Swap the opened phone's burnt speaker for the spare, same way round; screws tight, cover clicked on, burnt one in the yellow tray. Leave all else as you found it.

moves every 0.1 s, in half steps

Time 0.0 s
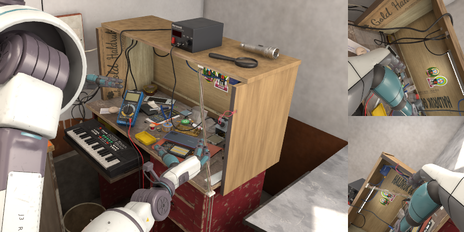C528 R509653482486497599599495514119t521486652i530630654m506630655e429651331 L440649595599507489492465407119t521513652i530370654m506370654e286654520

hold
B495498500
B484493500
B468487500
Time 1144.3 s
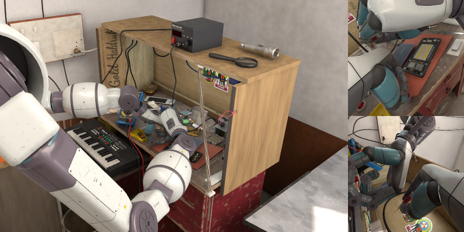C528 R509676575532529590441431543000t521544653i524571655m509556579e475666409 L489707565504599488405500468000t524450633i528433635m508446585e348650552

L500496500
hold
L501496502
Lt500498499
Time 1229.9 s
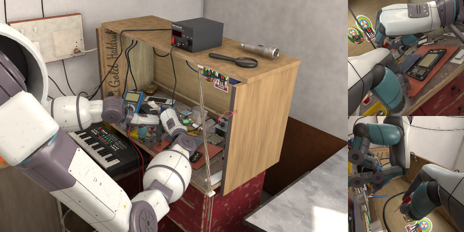C528 R509676575532529590441431543000t521543653i524569655m509556579e475665409 L487703563533594502414531459000t530445600i526441653m508446593e333661537

hold
hold
hold
hold
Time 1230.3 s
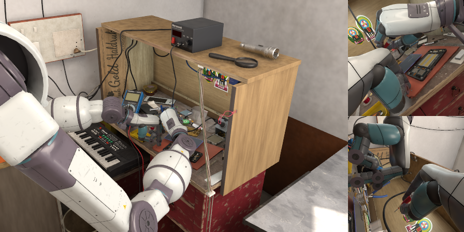C528 R509676575532529590441431543000t521543653i524569655m509556579e475665409 L487703563533594502414531459000t530445600i526441653m508446593e333661537

hold
hold
Rt503509498
hold
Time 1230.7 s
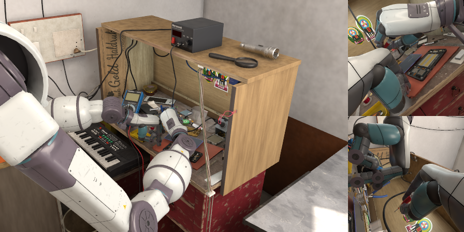C528 R509676575532529590441431543000t522543653i524569655m509556579e475665409 L487703563533594502414531459000t530445600i526441653m508446593e333661537

hold
hold
hold
hold
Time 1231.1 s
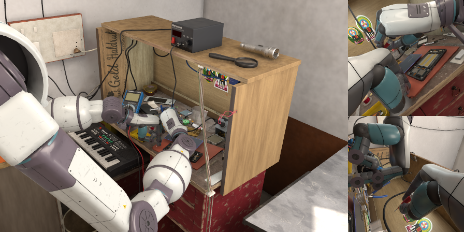C528 R509676575532529590441431543000t522542653i524569655m509556579e475665409 L487703563533594502414531459000t530445600i526441653m508446593e333661537

hold
hold
hold
hold
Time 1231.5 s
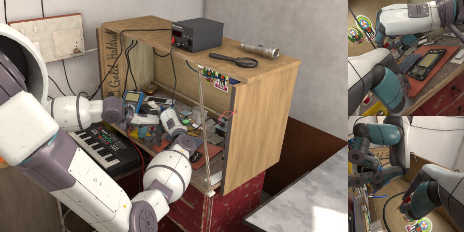C528 R509676575532529590441431543000t522542653i524569655m509556579e475665409 L487703563533594502414531459000t530445600i526441653m508446593e333661537

hold
hold
hold
hold
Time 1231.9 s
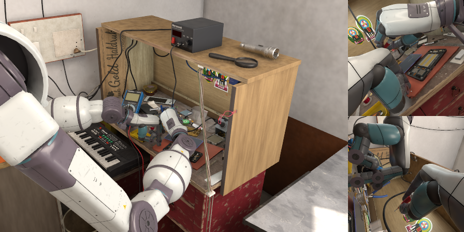C528 R509676575532529590441431543000t522542653i524569655m509556579e475665409 L487703563533594502414531459000t530445600i526441653m508446593e333661537

hold
hold
Rt500509497
hold
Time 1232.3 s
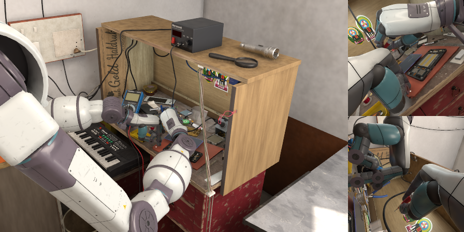C528 R509676575532529590441431543000t522542653i524569655m509556579e475665409 L487703563533594502414531459000t530445600i526441653m508446593e333661537

hold
hold
hold
hold
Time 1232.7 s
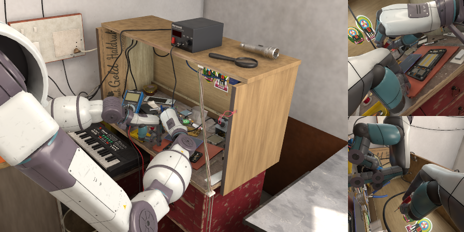C528 R509676575532529590441431543000t521543653i524569655m509556579e475665409 L487703563533594502414531459000t530445600i526441653m508446593e333661537

hold
hold
hold
hold
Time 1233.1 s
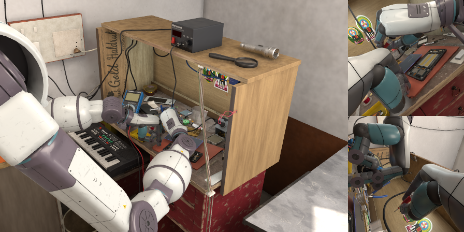C528 R509676575532529590441431543000t521543653i524569655m509556579e475665409 L487703563533594502414531459000t530445600i526441653m508446593e333661537

hold
hold
hold
hold
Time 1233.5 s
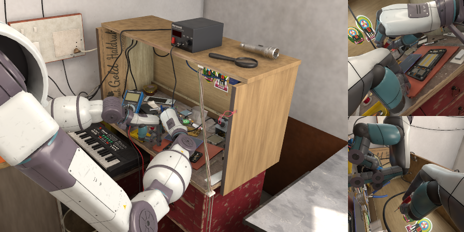C528 R509676575532529590441431543000t521543653i524569655m509556579e475665409 L487703563533594502414531459000t530445600i526441653m508446593e333661537

hold
hold
hold
hold
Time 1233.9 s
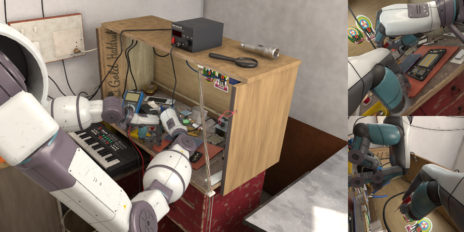C528 R509676575532529590441431543000t521543653i524569655m509556579e475665409 L487703563533594502414531459000t530445600i526441653m508446593e333661537

hold
hold
hold
hold
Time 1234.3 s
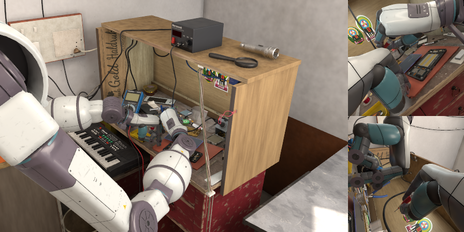C528 R509676575532529590441431543000t521543653i524569655m509556579e475665409 L487703563533594502414531459000t530445600i526441653m508446593e333661537

hold
hold
hold
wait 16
L500498500
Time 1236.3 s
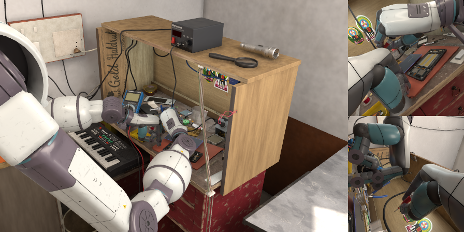C528 R509676575532529590441431543000t521543653i524569655m509556579e475665409 L487703563533594502414531459000t530445600i526441653m508446593e333661537

L502494499
L507490500
L512488500
L510492501
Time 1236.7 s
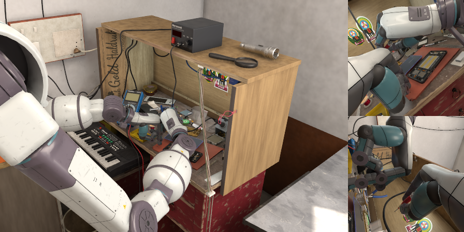C528 R509676575532529590441432543000t521543653i524569655m509556579e475665409 L488701563533594502414531459000t530445600i526441653m508446593e334661538

hold
hold
hold
L494502494
L489504486
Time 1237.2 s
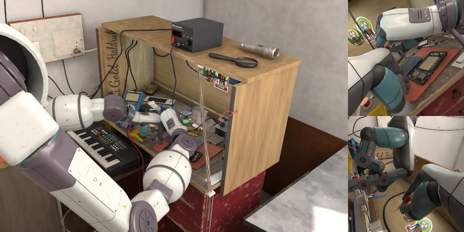C528 R509676575532529590441431543000t521543653i524569655m509556579e475665409 L488701563533594502414531459000t530445600i526441653m508446593e334661538

L486504483
L487504484
L492504491
hold
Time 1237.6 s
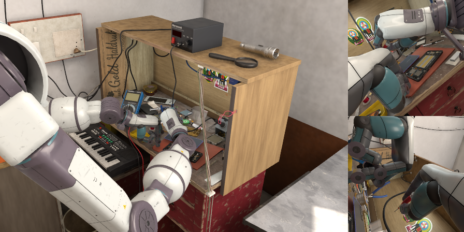C528 R509676575532529590441431543000t521543653i524569655m509556579e475665409 L486702560533594502414531459000t530445600i526441653m508446593e331662536

L500498500
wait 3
L500504500
L502506499
L502508499
